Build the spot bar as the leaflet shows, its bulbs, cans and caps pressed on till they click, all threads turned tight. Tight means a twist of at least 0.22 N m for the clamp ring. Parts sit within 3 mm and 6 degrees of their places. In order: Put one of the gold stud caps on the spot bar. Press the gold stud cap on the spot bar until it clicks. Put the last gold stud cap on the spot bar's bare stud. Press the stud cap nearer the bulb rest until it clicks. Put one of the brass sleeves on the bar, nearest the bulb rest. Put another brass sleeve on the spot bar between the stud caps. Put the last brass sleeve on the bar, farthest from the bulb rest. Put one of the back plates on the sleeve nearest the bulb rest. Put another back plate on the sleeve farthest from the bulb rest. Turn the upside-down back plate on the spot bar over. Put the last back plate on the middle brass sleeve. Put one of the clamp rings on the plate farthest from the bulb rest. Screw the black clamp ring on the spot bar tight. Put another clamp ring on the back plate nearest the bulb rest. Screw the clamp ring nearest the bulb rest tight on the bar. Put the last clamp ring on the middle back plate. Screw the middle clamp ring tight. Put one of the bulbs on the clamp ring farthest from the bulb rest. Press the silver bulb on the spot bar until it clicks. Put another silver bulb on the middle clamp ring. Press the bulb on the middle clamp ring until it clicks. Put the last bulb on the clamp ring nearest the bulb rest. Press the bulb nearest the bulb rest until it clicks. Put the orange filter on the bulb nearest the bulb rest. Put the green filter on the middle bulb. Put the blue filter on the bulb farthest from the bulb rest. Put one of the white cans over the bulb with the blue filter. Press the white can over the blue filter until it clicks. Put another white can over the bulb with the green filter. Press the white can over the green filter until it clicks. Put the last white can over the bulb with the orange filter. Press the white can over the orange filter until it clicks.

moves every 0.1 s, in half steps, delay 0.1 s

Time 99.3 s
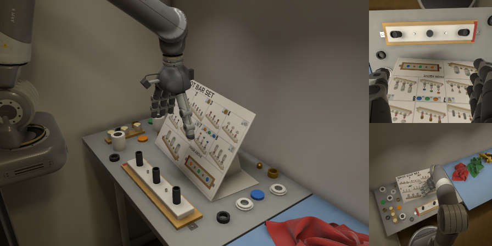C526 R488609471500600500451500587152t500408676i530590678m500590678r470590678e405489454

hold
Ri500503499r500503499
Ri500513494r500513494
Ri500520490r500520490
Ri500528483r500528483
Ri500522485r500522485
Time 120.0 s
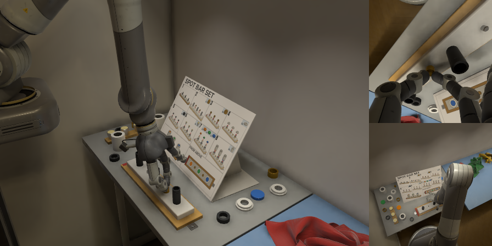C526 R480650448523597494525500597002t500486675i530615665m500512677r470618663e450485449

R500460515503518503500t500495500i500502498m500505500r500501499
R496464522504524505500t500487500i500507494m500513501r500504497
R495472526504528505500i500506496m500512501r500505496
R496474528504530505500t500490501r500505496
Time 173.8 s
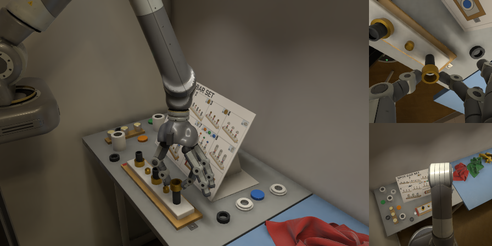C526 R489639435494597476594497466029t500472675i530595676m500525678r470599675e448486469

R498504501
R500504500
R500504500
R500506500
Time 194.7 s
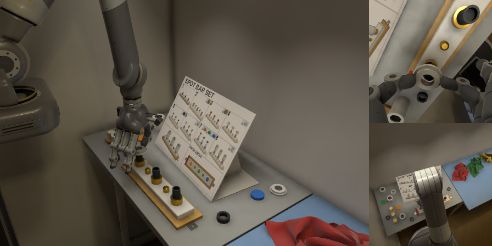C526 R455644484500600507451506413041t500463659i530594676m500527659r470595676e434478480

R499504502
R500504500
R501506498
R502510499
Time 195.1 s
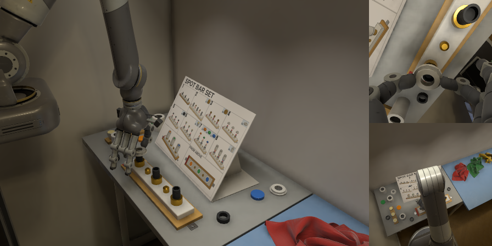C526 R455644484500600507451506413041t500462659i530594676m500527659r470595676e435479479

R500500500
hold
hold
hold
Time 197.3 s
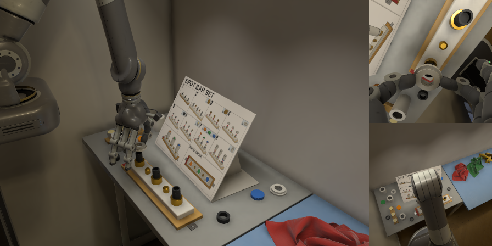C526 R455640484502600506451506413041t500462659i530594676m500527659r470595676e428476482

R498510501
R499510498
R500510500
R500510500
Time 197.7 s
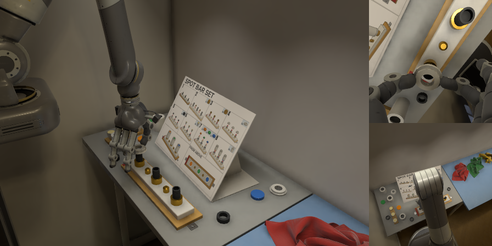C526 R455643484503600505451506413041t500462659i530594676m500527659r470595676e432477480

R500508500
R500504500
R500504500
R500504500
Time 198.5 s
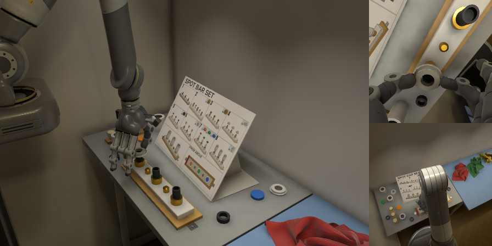C526 R455646484503600505451506413041t500462659i530594676m500527659r470595676e437479476

R500510500
R500510500
R500510500
R500510500
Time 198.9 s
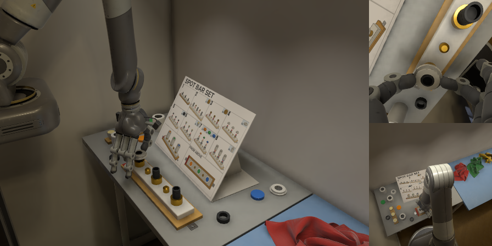C526 R455648484503600505451506413041t500463659i530594676m500527659r470595676e442481470

R500510500
R500510500
R500510500e515512494
R500510500e512510497
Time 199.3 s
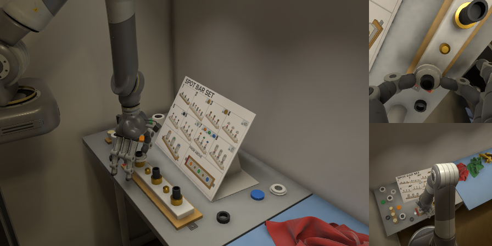C526 R455650484503600505451506413041t500463659i530594676m500527659r470595676e447484465

R500506500e508508493
R500502500e505504494
hold
hold
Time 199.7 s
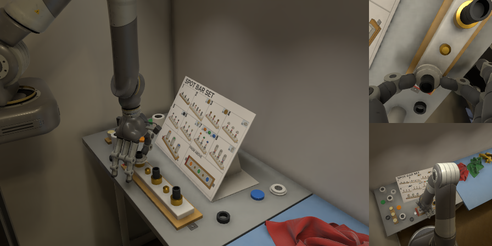C526 R455652484503600505451506413041t500463659i530594676m500527659r470595676e449485464

Rt500504499m500495498
Rt500501500m500499500
Rt500499501m500501500
Rt500498503m500503500
Rt500496507m500504500
Rt500496507m500504500
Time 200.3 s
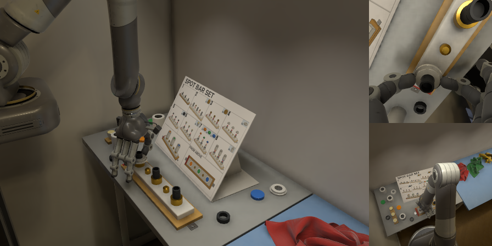C526 R455652484503600505451506413044t500461661i530594676m500528659r470595676e449485464

Rt500499503i500506498m500506502r500505497
Rt500502498i500514493m500506504r500516492
Rt500503496i500517491m500505504r500520489
Ri500516490r500518489
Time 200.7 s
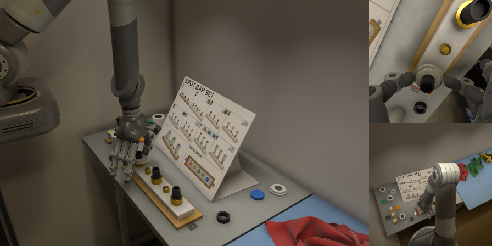C526 R455652484503600505451506413052t500460665i530603672m500535662r470605672e449486464

Ri500514490
Rt500500498r500505496
Rr500504496
Rr500504496
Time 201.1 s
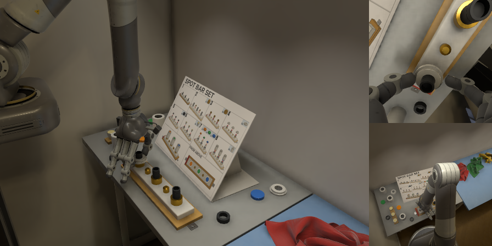C526 R455652484503600505451506413052t500461662i530619662m500536663r470618663e449486464

Ri500502499r500505496
R500496500t500497505i500503497m500507510r500505496
R500486500500498500500t500492512i500503497m500508512
R496476501498496501500i500503497r500505496
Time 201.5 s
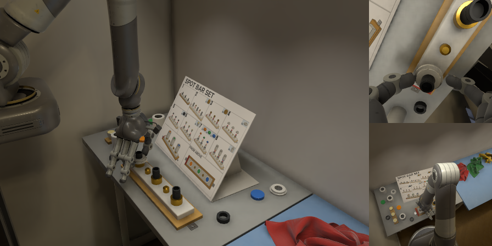C526 R455651484503600505451506413058t500459664i530621660m500541669r470620661e448485464

R493474506498494501500
R491478513498492501500i500502499r500503497
R493480510498490501500r500503497
R490476515498482501500e440484557
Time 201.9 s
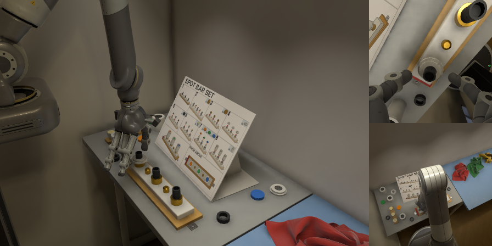C526 R454646485502600504456505410069t500452674i530625656m500545675r470622660e438480477

R480472525497468503500r500504496e434484552
R476470532495456504500e435482542
R477472542492440502500e438484537
R476474555492418502500r500505496e438488539
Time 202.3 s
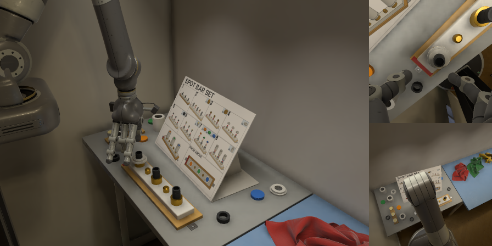C526 R449639491500600502482502402068t500453673i530625657m500545675r470622660e424476488

R475478565492402500500
R479484571494398500500r500503497
R483486571494398500500
R487488570496398499500
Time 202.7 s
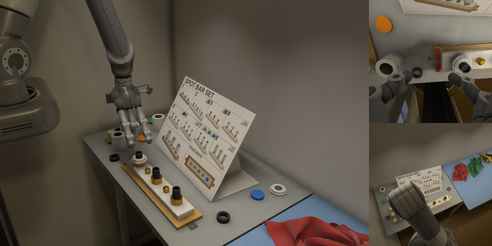C526 R445635506501600496554496416068t500453673i530625657m500545675r470625656e411474495

R487488570495398497500
R490490572496398495500
R492492573497398497500
R498494571497400497500
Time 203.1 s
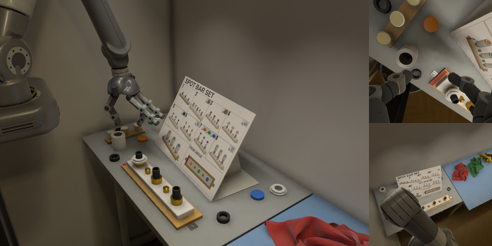C526 R442632522507600495598492481068t500453673i530625657m500545675r470625656e405474499

R507496573499400496500
R518502576501400498500
R535508579501402502500
R553516581499404504500
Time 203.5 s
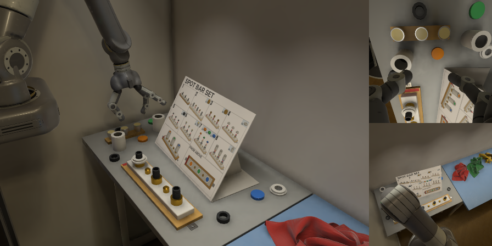C526 R445632539511599501582490556068t500453673i530625657m500545675r470625656e408476500

R565522581498406507500
R573526581495408506500
R577528578497412503500
R575532572499414502500
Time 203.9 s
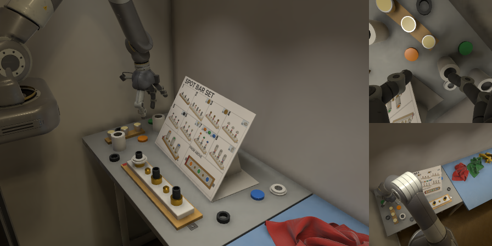C526 R460637557505600503523496597068t500453673i530625657m500544675r470625656e428487501

R572536562499418502500
R567540551503426503500
R558542543506438505500
R548538536507452504500
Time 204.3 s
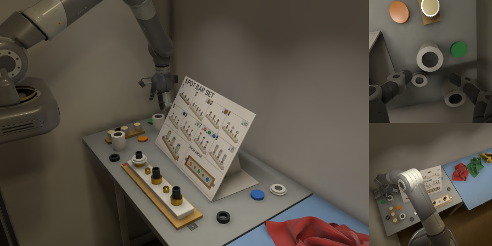C526 R475646570499600504464496593068t500453673i530625657m500544675r470625656e445505502

R536530529507464502500
R523520521505476503500
R514512511502488501500
R505506503502496499500
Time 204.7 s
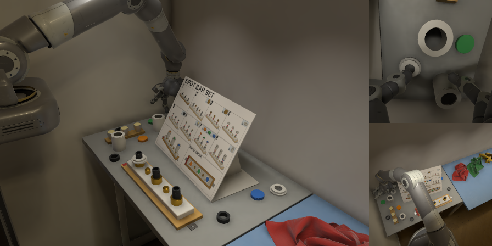C526 R482652576495600507442492581068t500453673i530625657m500544675r470625656e454519502

R501500502
R500498500500500500500
hold
hold
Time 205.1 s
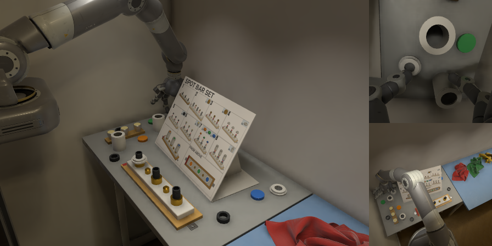C526 R483652576495600507441491581068t500453673i530625657m500544675r470625656e454520502

R498506501
R498514501
R500526500
R502534499
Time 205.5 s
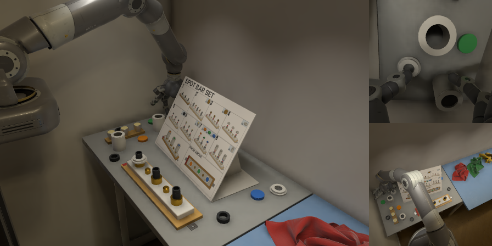C526 R483654577495600507441491581068t500453673i530625657m500544675r470625656e454521503

R500528500
R500518500
hold
hold
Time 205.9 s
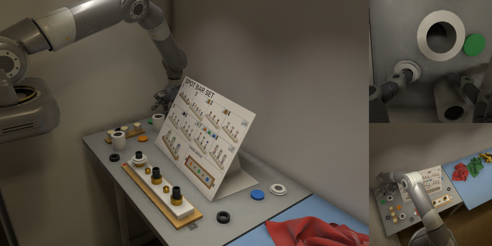C526 R483660577495600507441491581068t500453673i530625657m500544675r470625656e455526504

R499500496500502500500
R496500493
R492498488500506500500
R488498481500510500500
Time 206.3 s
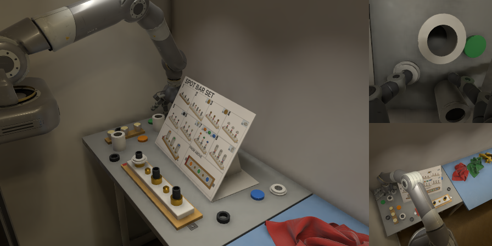C526 R482660576495600507443491581068t500453673i530625657m500544675r470625656e455525504

R483500476500510500500
R481500472500512500500
R484500473500512500500
R486500479500510500500
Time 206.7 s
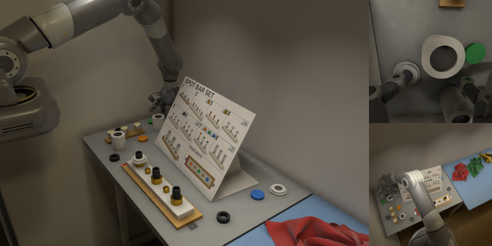C526 R478659570496600507450491586068t500453673i530625657m500544675r470625656e454520502

R490500486500506500500
R493500492
R499500496500502500500
hold
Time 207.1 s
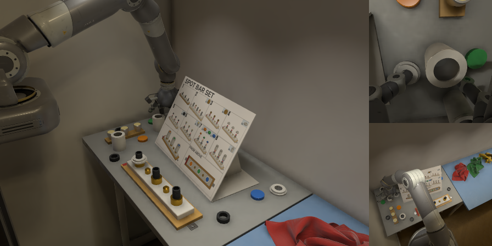C526 R477660567496600508454491588068t500453673i530625657m500544675r470625656e454517501

hold
R498488501
R498476501500502500500
R501470504499508498500
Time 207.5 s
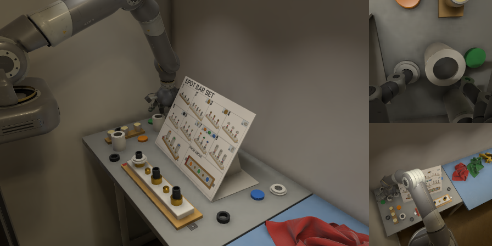C526 R477658568496600508454491589068t500453673i530625657m500544675r470625656e453516501

R502470508498516499500t500503496m500496494
R503470512496530495500t500505493m500495493
R505472511497544490500t500505492m500496492
R499472504497552490500t500504493m500497493
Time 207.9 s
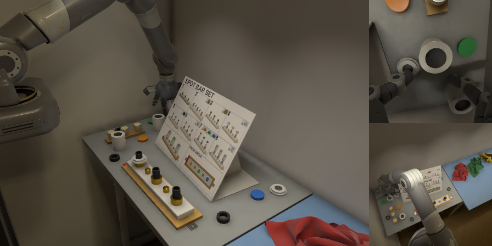C526 R477651569501600507471494596059t500457669i530625657m500540670r470625656e449511502

R496474493497558490500t500503495
R493478477499568488500t500502496
R491482467500580487500t500499503i500499500m500497499r500498501
R495494462498586486500t500497503i500500499m500499500r500499501
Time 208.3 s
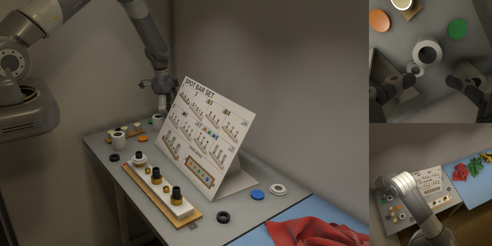C526 R477646566511599502520495598052t500462662i530625657m500537664r470625656e438503509

R504506463496584487500t500499502i500500499m500499500
R511520472492572488500t500500498m500501500
R514530477489556491500t500501497i500501500
R518538489486540496500i500500501
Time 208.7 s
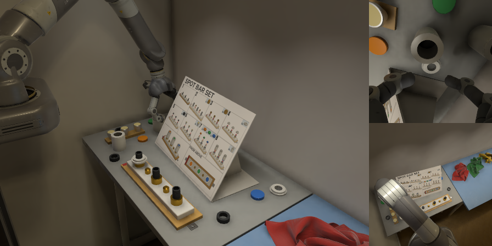C526 R478648559518598490571494570053t500460663i530624657m500536664r470624657e425502518

R520540498485526500500i500500501
R517532501490516501500
R511520501494508502500
R504510499i500501499
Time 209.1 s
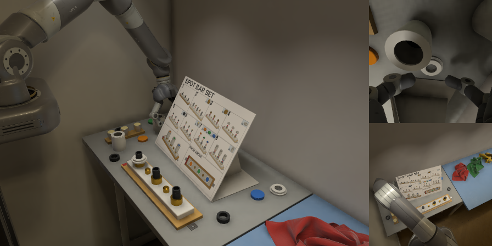C526 R482656558515596478583500556053t500461661i530624658m500537664r470624657e425514525

R502502499
hold
hold
R502508499
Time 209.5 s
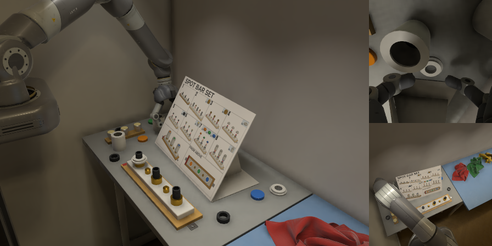C526 R482656558515596477583500555053t500461661i530623658m500537664r470624657e426516525

R502516499
R502528499
R502534501
R500530500
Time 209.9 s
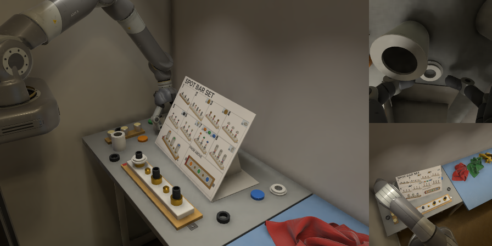C526 R482661558515596477583500555053t500461661i530623658m500537664r470624657e427519526

R500520500
hold
hold
R500504500t500500501i500502498
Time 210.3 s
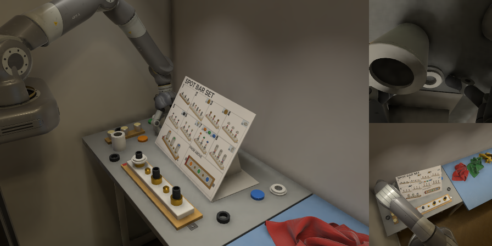C526 R482664558515596477583500555053t500461661i530623658m500537664r470624657e428523527

Rt500509497m500492496
Rt500502500i500501499m500498500
Rt500503499i500499501m500495499r500496503
Ri500496504m500498500r500493506
Ri500495504r500492506
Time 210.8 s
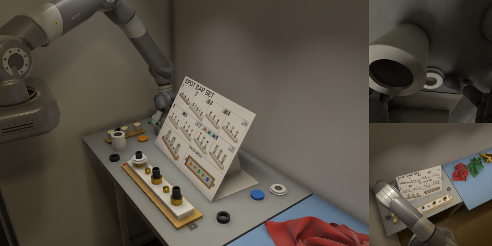C526 R482664558515596478583500555045t500464660i530623658m500533662r470623658e428523527

Rt500501500i500494505m500498499r500492506
Rt500502499i500494505r500493505
Rt500505497i500493506m500495496r500494504
Rr500495503
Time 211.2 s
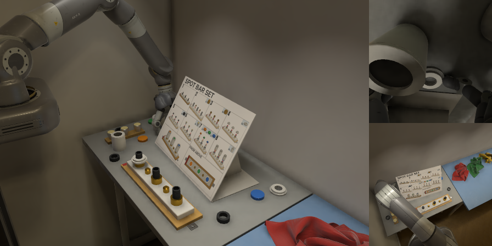C526 R483664558516596478583499555044t500464659i530622659m500532662r470614665e428522527

Ri500493506m500494496r500495503
R499500498t500505498i500492506m500492497r500494504
R499500496t500506498i500491507m500490497r500494504
R497500497t500507498i500491507r500493504
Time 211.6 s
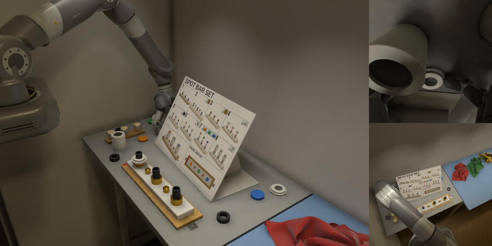C526 R483664558516596478583499555045t500465658i530620661m500533661r470608669e427522527

R497496497m500489496r500492504
R497490497498500501500r500493504
R493484492499500498500t500507497i500492506r500494503
R488476487504500493500i500493505
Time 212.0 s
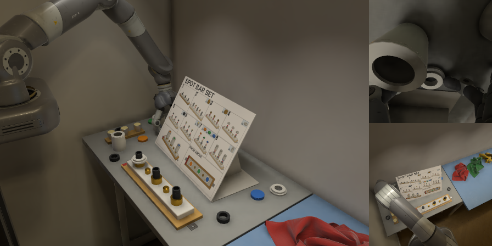C526 R482663558516596478583499555044t500465659i530615665m500533661r470599674e427521527

R478468481507500490500
R460464470508500491500
R442460467508498491500i500498501r500499501
R422456468508496493500
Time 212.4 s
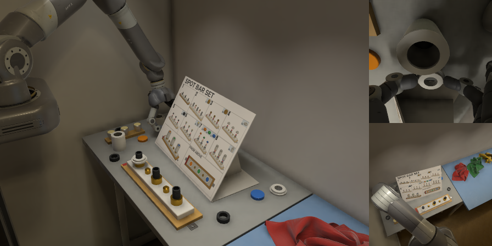C526 R477657553522596483583491555044t500465659i530609670m500533661r470596676e420510526

R407450467507496494500i500498501
R402448464507496494500i500496502r500499500
R409450460507500494500
R425458455505508496500i500495502m500489496
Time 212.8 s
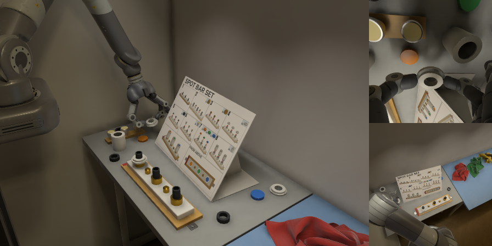C526 R458646546528596491580482557044t500465659i530606671m500533661r470595677e402494522

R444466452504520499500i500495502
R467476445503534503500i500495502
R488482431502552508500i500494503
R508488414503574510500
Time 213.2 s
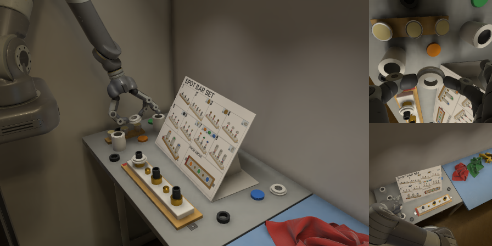C526 R445638535528595491588478543044t500465659i530599674m500533661r470594676e390484515

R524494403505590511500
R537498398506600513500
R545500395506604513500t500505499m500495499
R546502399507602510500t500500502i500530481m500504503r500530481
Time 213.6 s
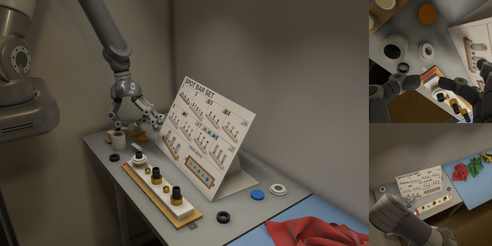C526 R448636515511598482597485479028t500471656i530595676m500523657r470594676e402480508

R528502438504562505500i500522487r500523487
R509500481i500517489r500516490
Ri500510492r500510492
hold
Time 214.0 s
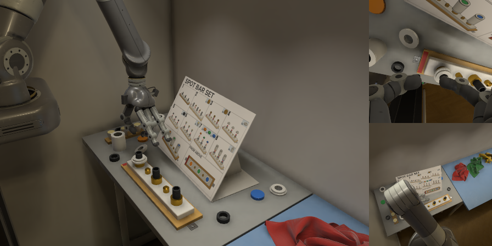C526 R454637500497599483576491435031t500472658i530617664m500526660r470617664e414479502

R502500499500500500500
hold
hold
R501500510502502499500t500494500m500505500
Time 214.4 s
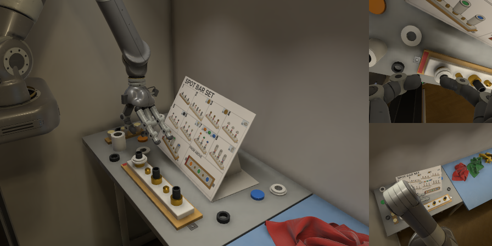C526 R454637501497598483576491436032t500472658i530624657m500527660r470624658e414480502

R502500520506506498500t500489503m500510504
R501502539512512499500t500490503
R502506556518516497500m500506503
R503518560517514495500t500497502
